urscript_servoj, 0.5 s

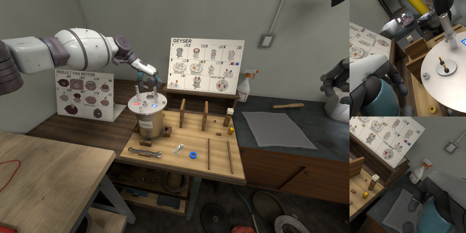R joints 143 80 -93 119 -94 73 -151, 637 -385 370, 0 1 -100, 98 19 0, 11, tips 24 36 133, 26 80 136, 9 54 93. L joints 130 43 -110 64 142 -66 -74, 875 278 214, 2 -7 -100, -16 98 -7, 11, tips 25 -36 134, 26 -80 135, 8 -55 93. Torso joints 417. Base. Head 11 40. Camera 227 16 579, 76 14 -64, 19 -98 0
servoj([2.4915, 1.4022, -1.6249, 2.0734, -1.6372, 1.2738, -2.6281]) # right
rq_move(232) # right
set_thumb([0.024, 0.036, 0.133]) # right
set_index([0.026, 0.080, 0.136]) # right
set_middle([0.009, 0.054, 0.093]) # right
servoj([2.2661, 0.7536, -1.9196, 1.1108, 2.4786, -1.1512, -1.2852]) # left
rq_move(231) # left
set_thumb([0.025, -0.036, 0.134]) # left
set_index([0.026, -0.080, 0.135]) # left
set_middle([0.008, -0.055, 0.093]) # left
set_torso([0.417])
set_base([0.000, 0.000, 0.0000])
set_head([0.1889, 0.6938])

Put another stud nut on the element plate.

servoj([2.4894, 1.4021, -1.6272, 2.0730, -1.6388, 1.2716, -2.6283]) # right
rq_move(231) # right
set_middle([0.009, 0.054, 0.092]) # right
servoj([2.1693, 0.7685, -1.9302, 1.1141, 2.4646, -0.9517, -1.2017]) # left
rq_move(230) # left
set_thumb([0.024, -0.035, 0.134]) # left
set_torso([0.418])
